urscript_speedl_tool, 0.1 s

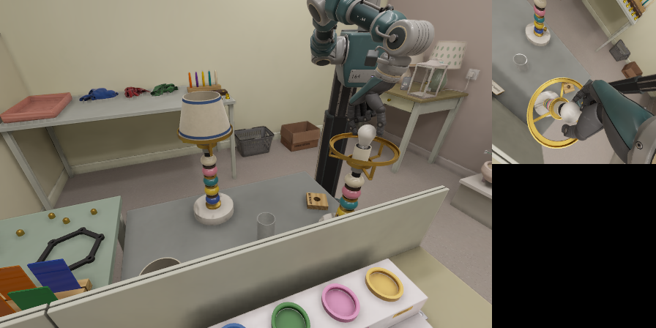R 320 261 598, 19 94 -30, -49 35 80, 37, tips 15 11 124, 15 83 126, 6 43 74, -10 40 66, -22 40 59. Base. Camera 659, -1 52 86, 100 1 0

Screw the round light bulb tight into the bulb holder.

speedl(in_tool([0.016, 0.003, 0.001, -0.01, -0.67, -1.77]), a=5)
rq_move(157)
set_thumb([0.000, 0.000, 0.000])
set_index([0.000, 0.000, 0.000])
set_middle([0.000, 0.000, 0.000])
set_ring([0.000, 0.000, 0.000])
set_little([0.000, 0.000, 0.000])
set_base([0.000, 0.000, 0.00])
